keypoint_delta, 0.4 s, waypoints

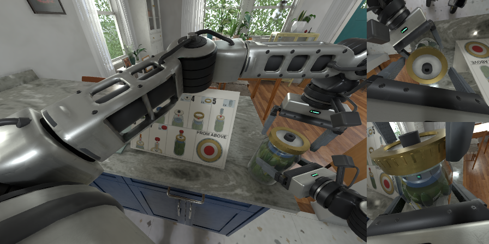R 308 360 238, -24 34 91, 97 0 25, 103. L 305 264 243, 0 100 0, -85 0 53, 110. Base. Head 31 40. Camera 460, 0 64 76, 100 0 0

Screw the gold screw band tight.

R500500500510500502490500497 L500500500483500406517499595 B500500500 E500499
